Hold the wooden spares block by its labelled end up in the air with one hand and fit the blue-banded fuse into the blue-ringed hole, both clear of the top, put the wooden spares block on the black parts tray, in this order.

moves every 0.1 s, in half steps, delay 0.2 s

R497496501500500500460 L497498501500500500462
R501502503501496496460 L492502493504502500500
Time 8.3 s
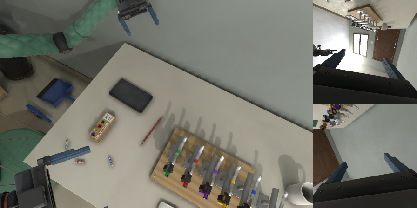C561 R483607266591512539461497592110e366641145 L504641408545516412589485543110e393723460

R508514507504488491460 L487512482513504501500
R514526509505480487460 L482522469519506501500
R517534513505474482460 L476528461523510500500
R518542513503470480500 L472534455528510500500
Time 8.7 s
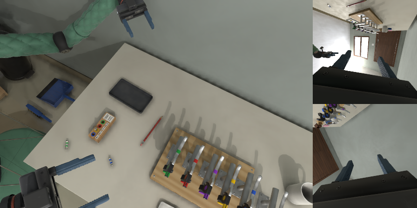C561 R485610267589507545455497589070e364641144 L503644405544521413590483541072e392723461

R518548513503468480500 L470536450530510501500
R517550513502470479500 L469534447530512501500
R516554515498470478500 L468534445532512501500
R514558514495470479500 L467534447530512501500
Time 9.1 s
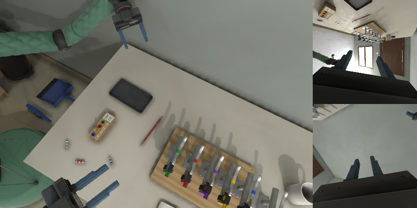C561 R489620269577493564436503577032e362645143 L497652394537540416592476529072e392720463

R514562514491470479500 L465534446530512501500
R511564515488470481500e536504507 L468534445529510502500
R510568512486472482500 L468532445530510501500
R508574512482474485500 L466534444532512501500
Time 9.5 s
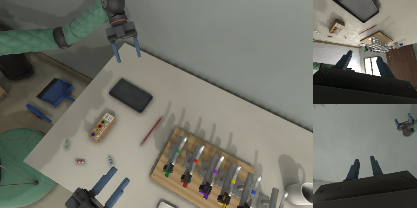C561 R493632271561486578423516562032e367654143 L492659383531556423594471517072e394716464

R506574513480474486500 L467532447530512501500
R501574513475476488500 L467530447530512501500
R499578515471476491500 L467532447530510501500
R494574515470478495500 L470532450529510502500
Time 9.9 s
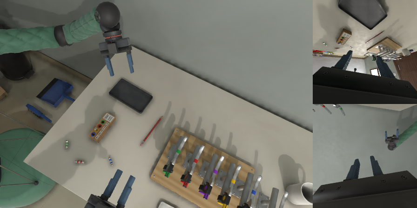C561 R495648274542491590415532543032e374652145 L485667371524573436595470502072e397711462

R494574517469480497500 L469532452530512501500e523466485
R489568517468482499500 L470532454530512501500e520444499
R487566518467482502500 L470530456530510501500e521430502
R483560517466484506500 L473528460530510501500e522422498
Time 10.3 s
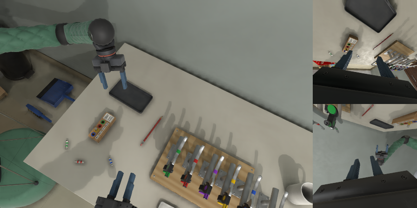C561 R495666277526510596412543520032e380653147 L479675360519586452595472488072e401705460

R481560516465486508500 L476530461530512501500e521424495
R479556516467486509500 L479530466529512502500e521424491
R478554517468486511500 L477530470529510502500e524418481
R476550519467488513500 L480528473530510501500e524418477
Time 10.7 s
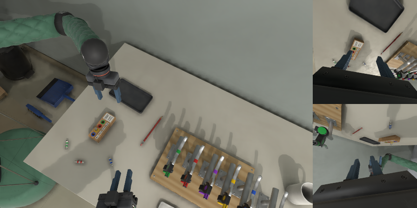C561 R492682281512537592409541495032e387656149 L473684349515595474593478472072e405688461

R474546518466488515500e553568524 L483528478530512501500e521422474
R473542520468488516500 L485528484530512501500
R471538521469488518500 L489528489530510501500
R468538522471488519500 L492532493527510502500e515412467
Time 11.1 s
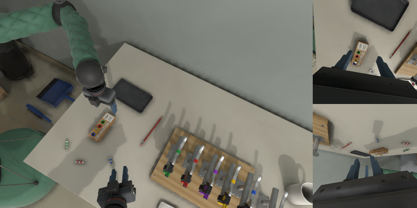C561 R487693285498559581407528478032e396668152 L469691344513599496591486460072e409670457

R471532521471490519500 L494526498526510499500e508396473
R472524517475492516500 L494516504524508498500e512444468
R476520517480492514500e546546537 L496518505519506501500e511474470
R485510511488494510500e531536527 L500508506511504500500e506478479
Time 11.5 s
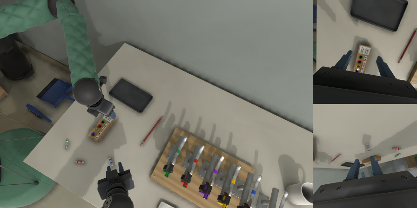C561 R481702289483573566406508467032e407680159 L468698342513598515587496451072e412653451

R492504505 Le505494487
hold
L496496499500500500500
hold
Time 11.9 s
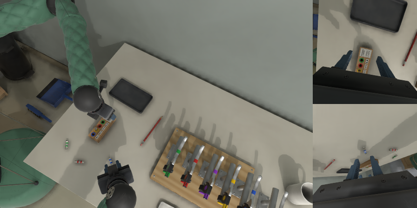C561 R479705291476577560407500463032e412685163 L468700343513597522586500449072e413648448

hold
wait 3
L496496500
R496494500 L494494500
R495494502
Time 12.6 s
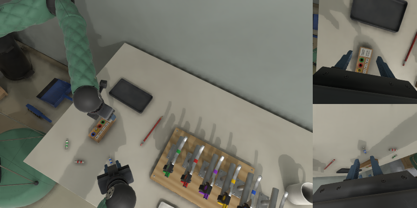C561 R479705291476577560407500463032e412685163 L468700343513597522586500449072e413648448

hold
R497496501
hold
R497498501 L497500501
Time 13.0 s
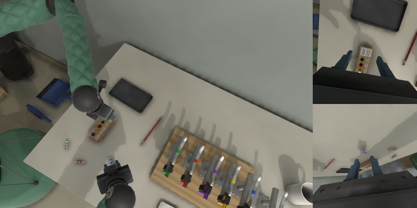C561 R478704291476577560407500463032e412685163 L468700343513597522586500449072e413647448

R496510500 L499512497495500502500
R496524500500502500500 L503526493492500505500
R494534504 L506542496492500505500
R493536508500502500500 L504550501494500504500
R491532512 L502550507
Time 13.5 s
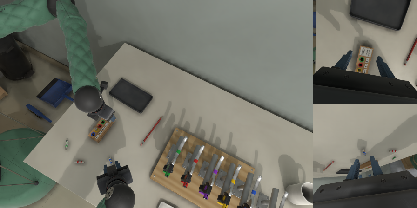C561 R478706291477577560407500463032e411685162 L468702342512597520586500449072e413651448

R492522514500500500489 L502540507498500499489
R493516512 L502528505
R494510511 L500518504e505512493
Re508510507 L499508504
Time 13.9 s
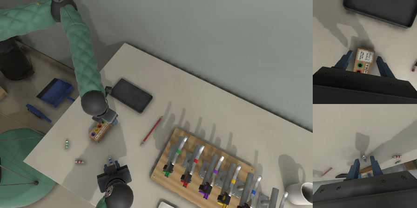C561 R477715293477576560407500464025e411687163 L469714343509598516586500449071e413658449

hold
hold
R497500501500502500479 L500494500500500500460
L497496501500500500460
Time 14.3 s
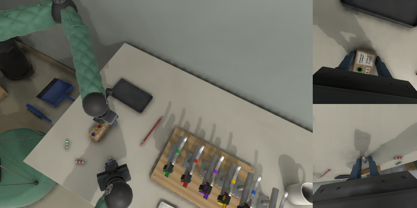C561 R476716294477576560407500464022e411688163 L470717343509598516586500449061e413660450

R497500501498500499500 L497496501500500500460
L497498501500500500490
L497498501501500498490
L497498501501500498490
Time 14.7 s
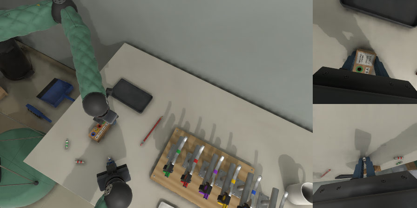C561 R476716294477577560406500465009e411687163 L470717343509598516586500449050e413660450

L497498501500500500500
hold
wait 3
R499482504498498495500 L501480503e502488494
R500464506494494489500 L507462505502502501500
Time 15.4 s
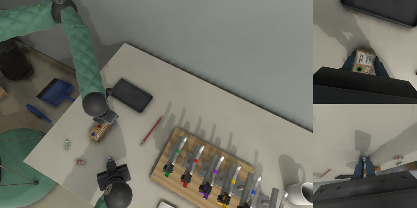C561 R476716294477577560406500465009e411687163 L470717343510598516586500449050e413660450

R498450512489490483500 L521446512504506501500
R497448518485486477500 L538444519507510505500
R499448525483484472500 L558448528509512505500
R501446530481484471500 L574454535509514505500
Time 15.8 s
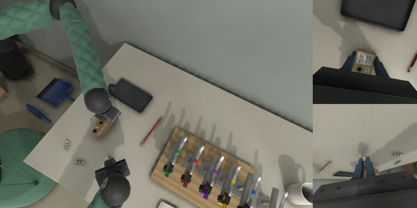C561 R477709296482582554409507459009e414688165 L474709345509598518584502446050e413655449

R501446537481482471500 L583460540509514505500e513478466
R500446545482482469500 L590464545509514504500e514478463
R501448548483484472500 L587470542509512504500e516484457
R502448552483484472500 L584470538509512504500e519488451
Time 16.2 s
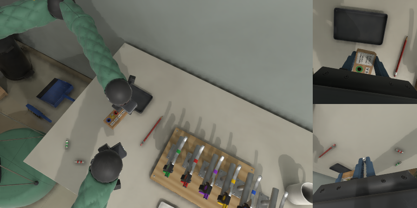C561 R477698303495591540418519446009e426691175 L491700353506597524578511439050e415649444

R505450555482482469500 L574470535507510503500e518492453
R506452558482482469500 L561472530507510503500e518494453
R505454560481484471500e560480574 L545476523506508502500e513496460
R507458560482484469500e552454560 L530480516504506500500
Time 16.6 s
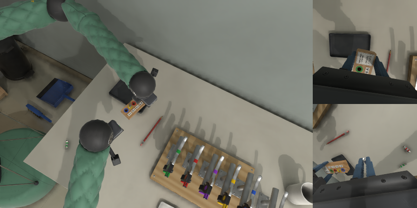C561 R479687314511595528431528433009e440692190 L509694361505595530572517433050e417644437

R510460559482482469500e544438549 L515488510503504499500
R512464558482482469500e537428544
R516470553483484472500e532438546 L498496499
R519474552484482470500e528458549
